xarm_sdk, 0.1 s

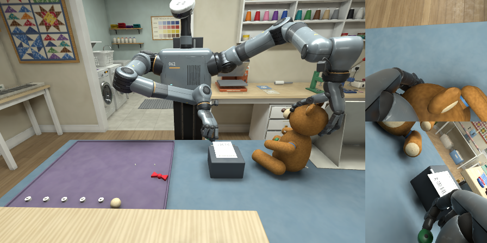R 385 127 49, 11 -17 -98, 89 46 2, 8, tips 17 29 108, 25 61 109, 6 45 64, -14 43 57. L 502 465 218, -39 -42 -82, -55 -61 57, 96, tips 17 13 121, 29 -105 123, 6 -107 124, -17 -97 121. Base. Camera 1102 101 469, -90 -11 -42, -11 99 -2
right.set_servo_cartesian([384.8, 127.2, 49.3, 178.9, 11.6, 117.1])
right.set_gripper_position(67)
right.move_thumb(17.0, 28.5, 107.5)
right.move_index(25.2, 60.6, 108.7)
right.move_middle(5.6, 44.5, 63.5)
right.move_ring(-13.6, 43.1, 56.6)
left.set_servo_cartesian([502.0, 465.4, 217.7, 145.2, 0.7, -42.2])
left.set_gripper_position(850)
left.move_thumb(17.1, 13.5, 121.2)
left.move_index(29.0, -105.1, 122.5)
left.move_middle(5.6, -107.4, 123.6)
left.move_ring(-17.1, -97.2, 120.9)
base.move(0.0, 0.0, 0.0)

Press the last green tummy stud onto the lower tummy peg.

right.set_servo_cartesian([395.4, 81.9, 50.1, 178.6, 19.1, 115.5])
right.set_gripper_position(0)
right.move_thumb(18.2, 33.9, 105.6)
right.move_index(24.2, 54.7, 106.0)
right.move_middle(5.6, 44.6, 63.9)
right.move_ring(-13.5, 43.2, 56.6)
left.set_servo_cartesian([502.2, 465.8, 216.9, 145.2, 0.7, -42.2])
left.set_gripper_position(785)
left.move_thumb(18.0, -32.3, 122.3)
left.move_index(25.1, -65.0, 125.1)
left.move_middle(5.6, -80.8, 124.0)
left.move_ring(-16.1, -90.1, 121.3)
